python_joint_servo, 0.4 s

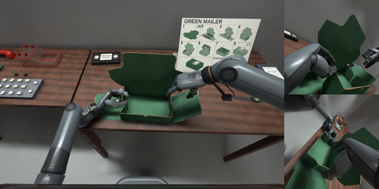R joints 23 75 -33 128 96 -49 -44, 468 -155 154, 14 11 -98, 11 99 13, 48, tips 16 3 123, 28 90 125, 6 44 75, -13 40 67. L joints -6 12 -2 96 106 -55 -20, 495 78 77, -3 -99 -15, -96 7 -28, 12, tips 19 -35 122, 25 -61 124, 6 -66 124, -13 -41 61. Torso joints 673. Base. Head 0 54. Camera 121 0 637, 58 0 -81, 0 -100 0
right.servo_j([0.398, 1.316, -0.578, 2.225, 1.682, -0.856, -0.761])
right.gripper.move(0.048)
right.move_thumb(0.016, 0.003, 0.123)
right.move_index(0.028, 0.090, 0.125)
right.move_middle(0.006, 0.044, 0.075)
right.move_ring(-0.013, 0.040, 0.067)
left.servo_j([-0.108, 0.216, -0.031, 1.683, 1.844, -0.967, -0.358])
left.gripper.move(0.012)
left.move_thumb(0.019, -0.035, 0.122)
left.move_index(0.025, -0.061, 0.124)
left.move_middle(0.006, -0.066, 0.124)
left.move_ring(-0.013, -0.041, 0.061)
torso.move(0.673)
base.move(0.000, 0.000, 0.000)
head.move(0.001, 0.949)

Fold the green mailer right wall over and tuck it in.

right.servo_j([0.243, 1.419, -0.327, 2.040, 2.169, -1.019, -1.108])
right.move_index(0.027, 0.090, 0.125)
left.servo_j([-0.102, 0.215, -0.033, 1.662, 1.841, -0.969, -0.354])
left.gripper.move(0.014)
left.move_thumb(0.017, -0.032, 0.123)
left.move_index(0.025, -0.062, 0.124)
left.move_middle(0.006, -0.065, 0.124)
left.move_ring(-0.013, -0.040, 0.062)
head.move(-0.001, 0.950)
